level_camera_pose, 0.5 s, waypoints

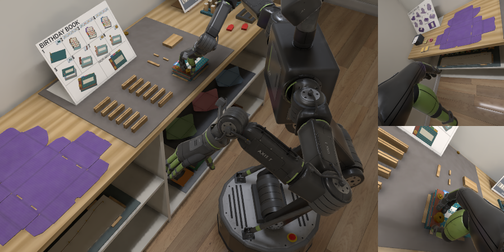R -23 1133 1422, 1 100 0, -66 0 75, 33, tips 15 23 124, 24 71 125, 6 71 126, -10 40 66, -21 40 59. L -9 892 679, 0 100 1, 100 0 4, 96, tips 15 12 123, 21 -106 124, 4 -106 125, -13 -107 122, -28 -104 102. Base. Camera 1990, -1 73 69, 100 2 0
R494783605501600500434500575033t500500500i500500500m500500500r500500500l500500500 L498723420500600501600500504096t500500500i500500500m500500500r500500500l500500500 B500500500

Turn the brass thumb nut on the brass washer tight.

R495783606499600501405499531033t500499500r500500499
